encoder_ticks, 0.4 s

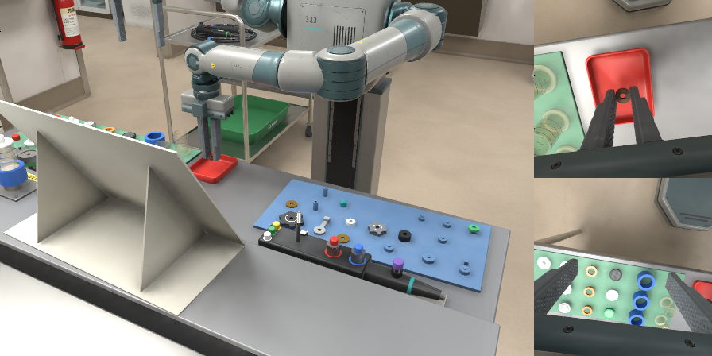R joints 22 114 -2 123 -60 95 -151, 344 -496 1131, 0 0 -100, 0 100 0, 128. L joints 90 -7 -92 89 90 -89 95, 493 -185 903, 0 1 -100, 2 100 1, 21. Torso joints 661. Base. Camera 1447 462 1520, -76 -39 -52, -45 89 -1
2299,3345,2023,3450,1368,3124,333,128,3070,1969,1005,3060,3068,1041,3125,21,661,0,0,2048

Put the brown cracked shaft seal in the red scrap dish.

2300,3345,2023,3449,1369,3125,332,128,3067,1968,998,3059,3066,1049,3125,0,660,0,0,2048
